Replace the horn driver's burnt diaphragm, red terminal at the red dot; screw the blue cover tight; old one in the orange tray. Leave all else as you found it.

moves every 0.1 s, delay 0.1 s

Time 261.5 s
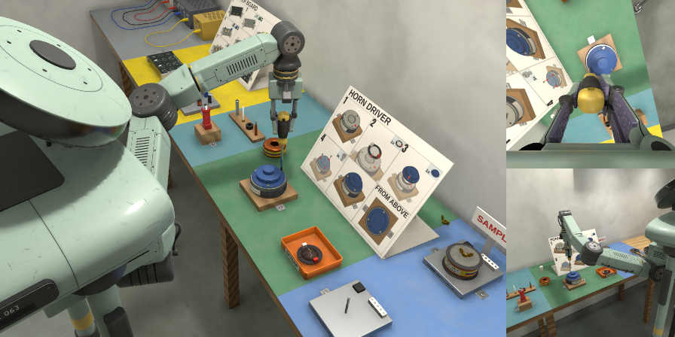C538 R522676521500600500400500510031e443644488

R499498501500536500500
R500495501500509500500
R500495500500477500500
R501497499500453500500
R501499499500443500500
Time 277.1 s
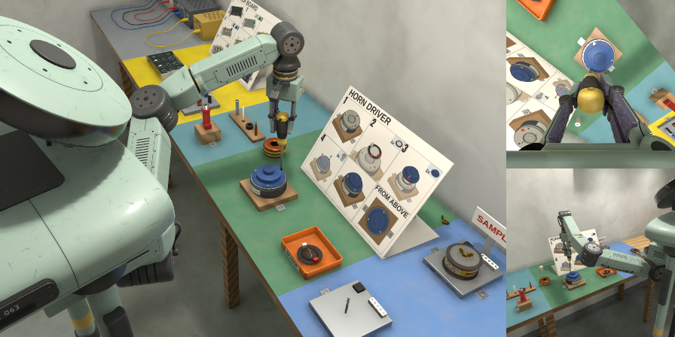C538 R522677521500600500411500546031e443646488

R500495499500477500500
R500497499500453500500
R501499499500442500500
R501500499500440500500
R501500499500440500500
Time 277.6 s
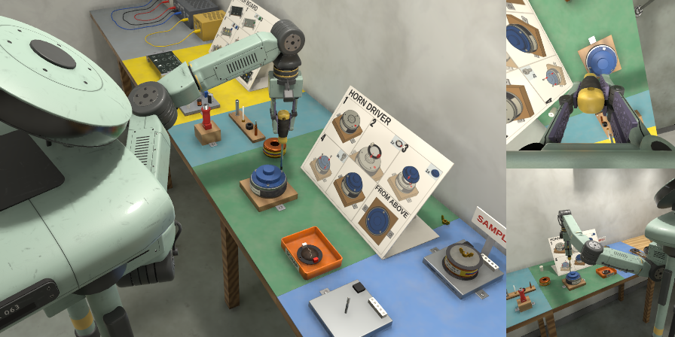C538 R522675521500600500401500483031e443643487

R501500500500441500500
R502499500500440500500
R502499501500441500500e501493497
R501499501500441500500
R501500501500439500500
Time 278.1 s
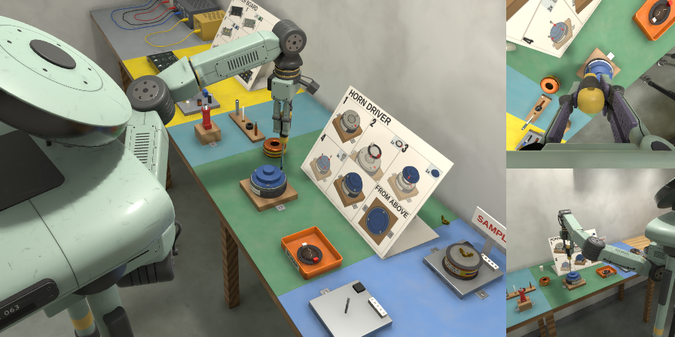C538 R523675521500600500471500404031e443638485

R501500501500439500500
R501499501501440500500e500495497
R500500502501440500500e500499499
R500500502500441500500e500499499
R499499501500439500500e500501501
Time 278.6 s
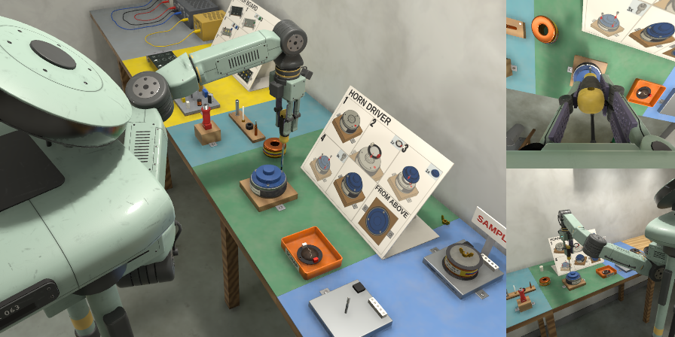C538 R523676522500600500574500433031e444635484

R499499501500440500500
R499500501500440500500e500501500
R499500501500440500500
R499501500500441500500e499501500
R498499500500441500500e499503502
